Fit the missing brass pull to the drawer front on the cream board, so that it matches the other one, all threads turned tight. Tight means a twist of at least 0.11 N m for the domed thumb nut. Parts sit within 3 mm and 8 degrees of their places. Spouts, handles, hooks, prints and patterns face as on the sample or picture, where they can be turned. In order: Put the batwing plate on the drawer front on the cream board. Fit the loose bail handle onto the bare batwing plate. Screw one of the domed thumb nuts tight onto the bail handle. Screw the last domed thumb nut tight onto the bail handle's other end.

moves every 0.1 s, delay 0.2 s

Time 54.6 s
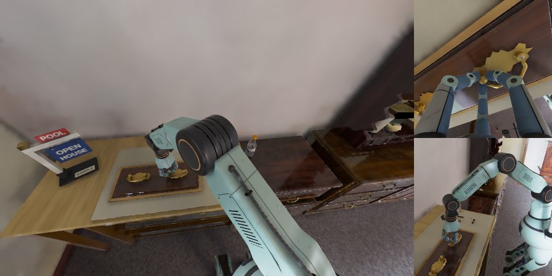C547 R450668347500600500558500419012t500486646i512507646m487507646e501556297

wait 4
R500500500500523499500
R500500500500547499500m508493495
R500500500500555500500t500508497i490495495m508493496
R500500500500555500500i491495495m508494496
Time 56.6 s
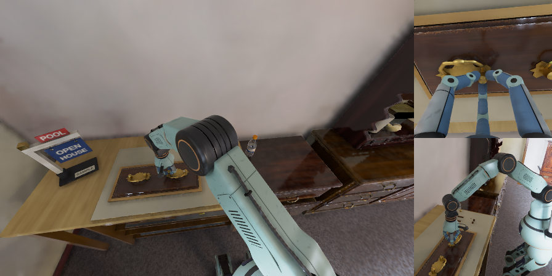C547 R450668347500600500423500563013t500486647i513506647m487507646e501556297

R500500500500556499500
R500500500500556499500
R500500500500556500500
R500500500500556500500
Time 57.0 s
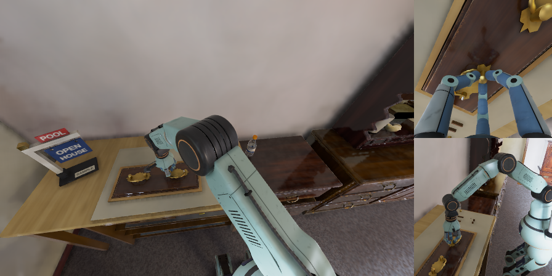C547 R450668347500600500495500600013t500486647i513506647m487507646e501556297

R500500500500556500500
R500500500500555499500
R500500500500555499500
R500500500500555500500
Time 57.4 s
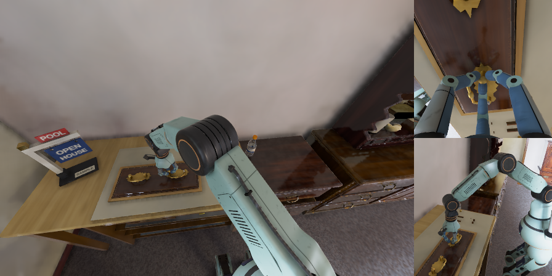C547 R450668347500600499564501576013t500486647i513506647m487507646e501556297

R500500500501556500500
R500500500500557499500
R500500500500555499500
R500500500500552500500
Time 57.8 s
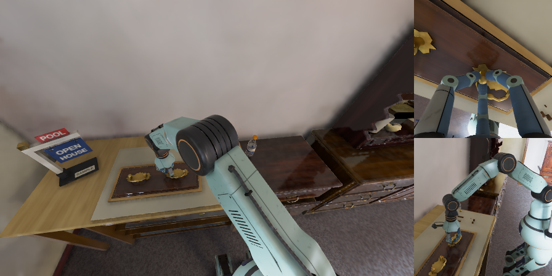C547 R450668347500600500600500492013t500486647i513506647m487507646e501556297

R500500500500533500500
hold
hold
hold
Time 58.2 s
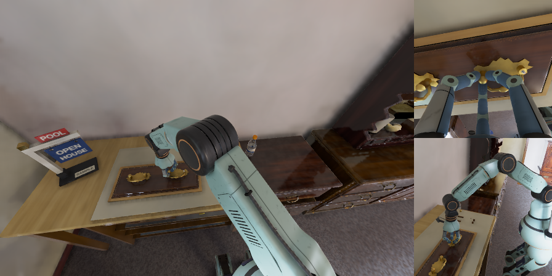C547 R450668347500600499584500446013t500486647i513506647m487507646e501556297

R500498499500496500500t500504498i496498498m503497498
R500497499500490500500t500501500i499500500m501500500
R500496499500473500500t500498500i502501500m498501500
R500496499500455500500t500497500i503502500m497502500
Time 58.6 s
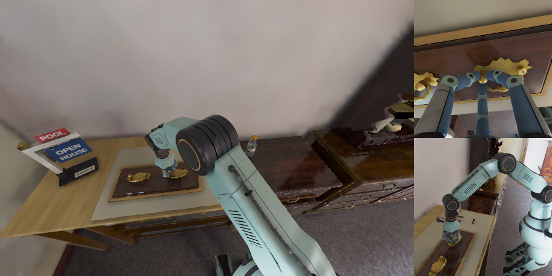C547 R450668347500600499588500452014t500485647i513507647m486507647e501556297

R500498500500447501500t500498499
R500500500500446501500m499501500
R501500500500445501500t500499500
R500500500500446500500
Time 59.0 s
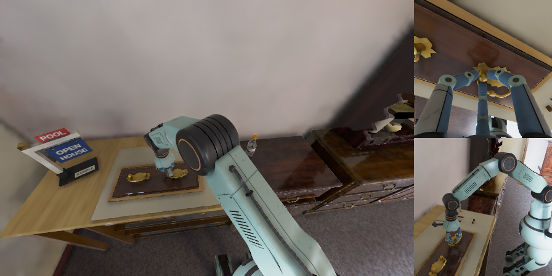C547 R450667347500600500597500524020t500482647i516509647m484509647e502555296

R500500501500447500500
R500500500500447500500
R500500500500446501500
R500500500500446501500
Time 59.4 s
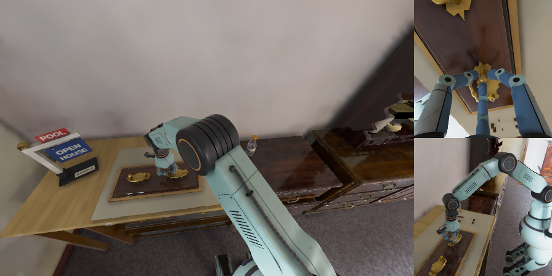C547 R450667347500600500549500587021t500482647i516509647m484509647e502555296

R500500500500446500500
R500500500500446500500
R500500500499446500500
R500500500499447500500
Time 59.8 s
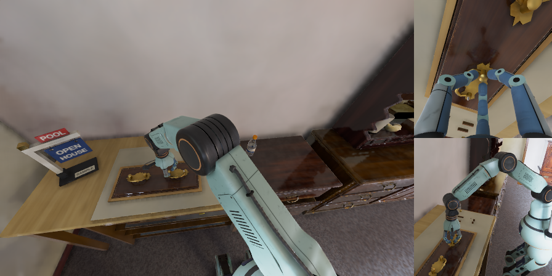C547 R450667347500600500469500595021t500482647i516509647m484509647e502555296

R500500500500446500500
R500500500500446501500
R500500500500446501500
R500500500500447500500
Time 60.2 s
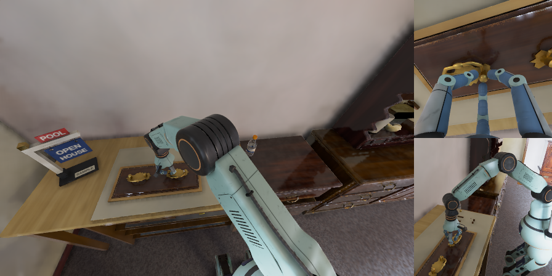C547 R450667347500600500415500552021t500482647i516509647m484509647e502555296

R500500500500446500500
R500500500500446500500
R500500500500446500500
R500500500500446500500
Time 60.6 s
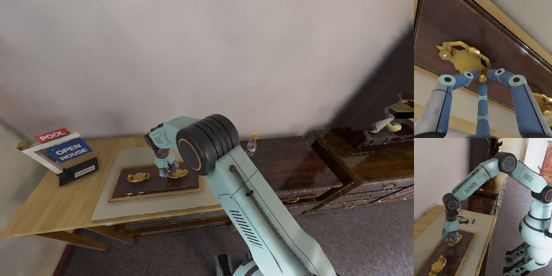C547 R450667347500600500407500464021t500482647i516509647m484509647e502555296

R500500500500446501500
R500500500500446501500
R500500500500446500500
R500500500500447500500
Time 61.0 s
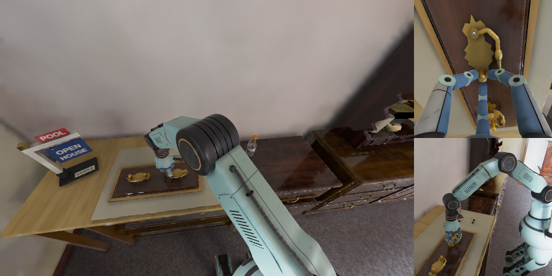C547 R450667347500600500464500407021t500482647i516509647m484509647e502555296

R500501500500446500500
R500501500500449500500t500506500i495498500m505498500
R500502500500462501500
R500502500500482501500t500506500i495497500m505498500
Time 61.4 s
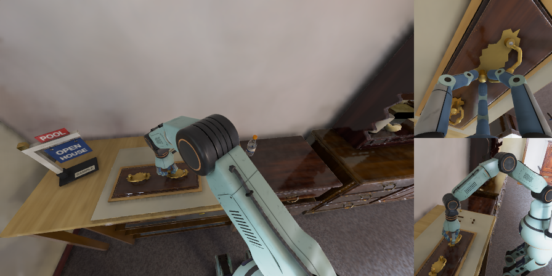C547 R450667347500600500541500409019t500483647i515508647m485508647e501555296

R500502500500514500500t500503499i497498499m502499499
R500502499500542499500t500506497i494496496m506496496
R500502499500554499500t500508495i491495494m509494494
R500501500500557500500t500508496m508494495
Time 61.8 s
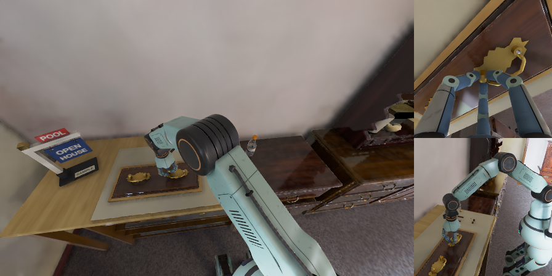C547 R450667347500600500528500404014t500485648i513507647m487508647e501555297

R500501500500556500500
R500501500500556500500
R500500500500556499500
R500500500500556499500
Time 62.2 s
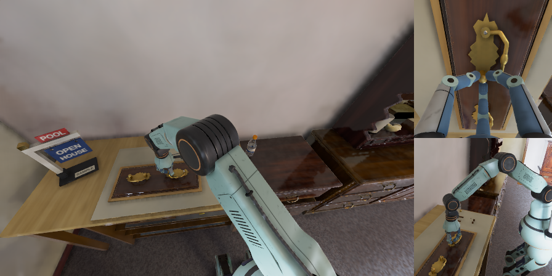C547 R450667347500600500446500416013t500486647i512507646m488508646e501555297

R500501500500555500500
R500500500500556500500
R501500500500556500500
R500501500500556500500
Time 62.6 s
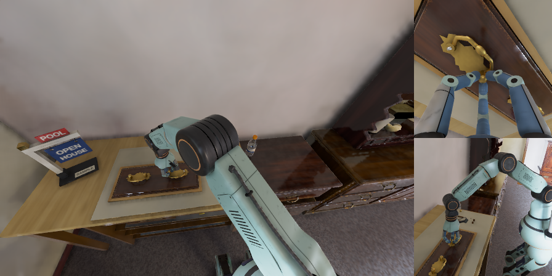C547 R450667347500600500401500484013t500486647i512507646m487508646e501555297

R500500500500555500500
R500500500500556500500
R500501500500556500500
R501500500500555500500
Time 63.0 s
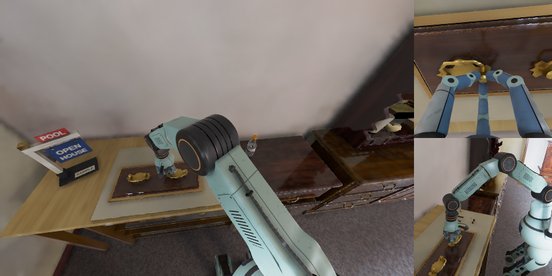C547 R450667347500600500416500555013t500486647i513507646m488508646e501555297

R501500500500556499500
R500500500500556499500
R500500500500556500500i491496496m507493496
R501500500500556500500
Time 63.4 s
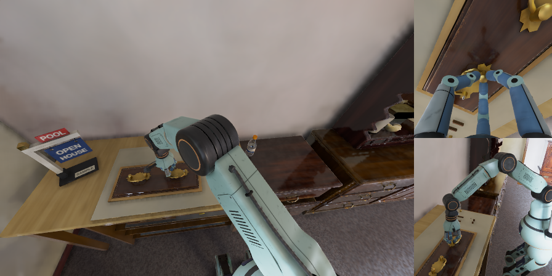C547 R450667347500600500496500600013t500486647i513507646m488508646e501555297

R501500500500556500500
R500501500500556500500
R500500500500556500500
R501500500500555499500
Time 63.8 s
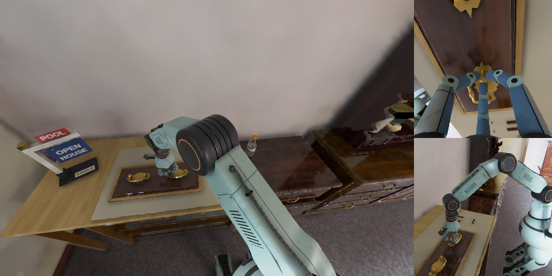C547 R450667347500600500565500576013t500486647i513507647m488508646e502555297

R501500500500555499500
R500500500500556499500
R500500499500556500500
R501500499500552500500
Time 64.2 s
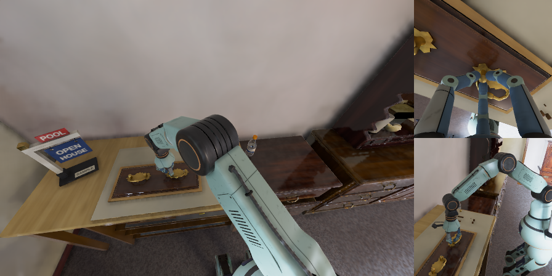C547 R450667347500600499600500492013t500486647i512507646m488507646e501556297

R501500500500532499500
R500500500500511499500
hold
hold
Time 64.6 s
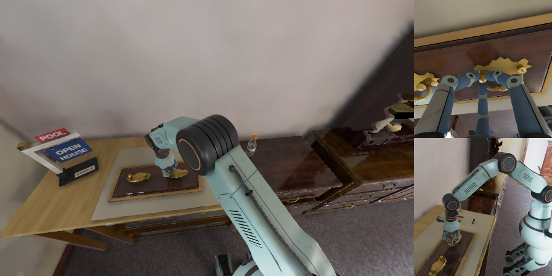C547 R450667347500600499584500445013t500485647i512507646m487507646e502555297

R501500499500496500500t500506497i494497497m505496497
R501499499500489500500t500502499i498499499m502498499
R501499499500472500500t500499500i501501500m499501500
R500499499500455501500t500497500i503502500m497502500
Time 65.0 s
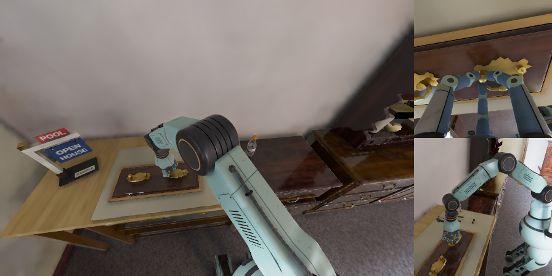C547 R450667347500600500587500451014t500484647i512507646m487507646e502555297

R500499500500447501500i503502500
R500499500500445500500m499501500
R500499500500445500500
R500500500500446501500m500501500
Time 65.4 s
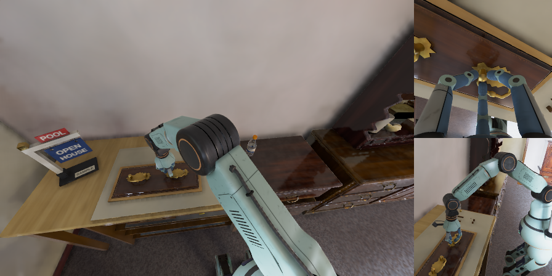C547 R450667347500600500597500523020t500481647i515509647m485508646e502555296

R500500500500446501500
R500500500500446500500t500500499m499501500
R500500500500446500500
R500500500499445500500
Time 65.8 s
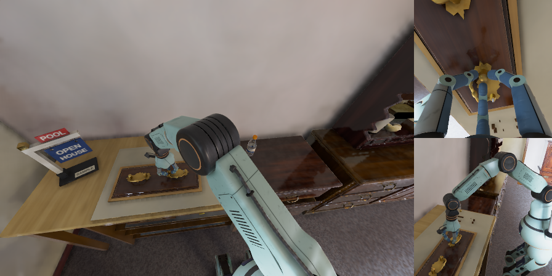C547 R450667347500600500550500587021t500481647i516509647m485509646e502555296

R500500501499445500500
R500500501500446501500
R500500500500447501500
R500500500500446500500
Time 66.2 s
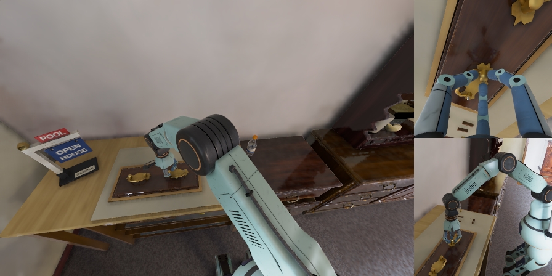C547 R450667347500600500470500595021t500481646i516509647m484509646e502555296

R500500500500446500500
R500500500500446500500
R500500500500445500500
R500500500500446500500
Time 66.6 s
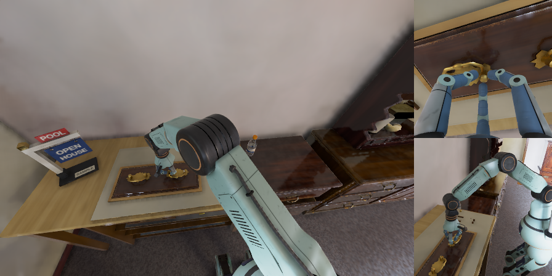C547 R450667347500600500409500543021t500481646i516509647m484509646e502555296

R500500500500446501500
R500500500499446501500
R500500500500446500500
R500500500500446500500
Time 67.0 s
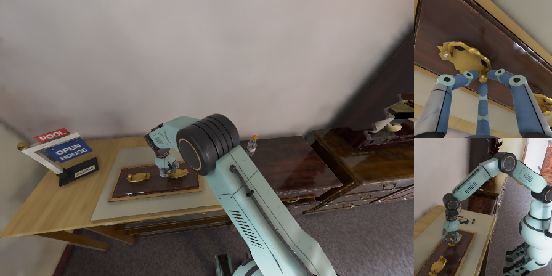C547 R450667347500600499407499463021t500481646i516509647m484509646e502555297

R500500499500446500500
R500500500500446500500
R500500500500446501500
R500500500500446501500
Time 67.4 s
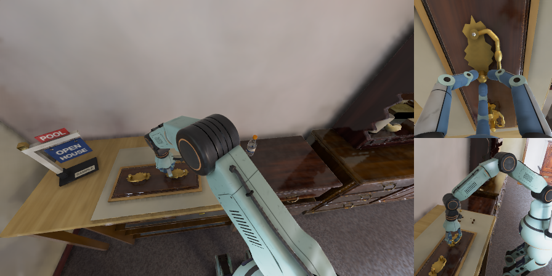C547 R450667347500600500464500407021t500481646i516509647m484509646e502555296

R500501500500446500500
R500501500500449500500t500504500i496497500m504498500
R500502500500463500500
R500502500500483500500t500504500i496497500m504498500
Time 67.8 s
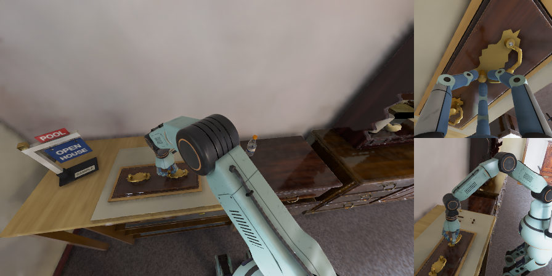C547 R450667347500600500542500409019t500482646i515509647m485509646e502555297

R500501500500514500500t500499500i495497500m499500500
R500501500500542500500t500503499i496498498m504498498
R500501500500553500500t500507497i492496495m508495496
R500501500500555500500m508494496
